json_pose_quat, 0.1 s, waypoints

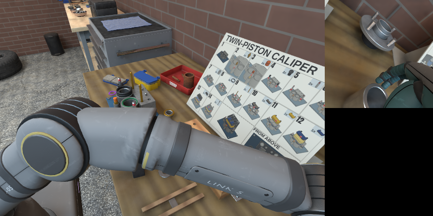R 607 -286 52, 0 0 -100, 89 -46 0, 68, tips 12 -1 104, 20 80 106, 5 80 105. Base. Camera 303 -267 457, 32 72 -62, 91 -42 -3
{"arm": {"position": [0.607, -0.286, 0.052], "rotation": [0.001, 0.854, 0.520, 0.000], "gripper": 0.068, "thumb": [0.012, -0.001, 0.104], "index": [0.020, 0.080, 0.106], "middle": [0.005, 0.080, 0.105]}, "base": [0.000, 0.000, 0.000]}

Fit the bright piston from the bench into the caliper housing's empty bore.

{"arm": {"gripper": 0.067, "thumb": [0.013, 0.003, 0.104], "index": [0.020, 0.078, 0.105], "middle": [0.005, 0.077, 0.105]}, "base": [0.000, -0.001, 0.000]}
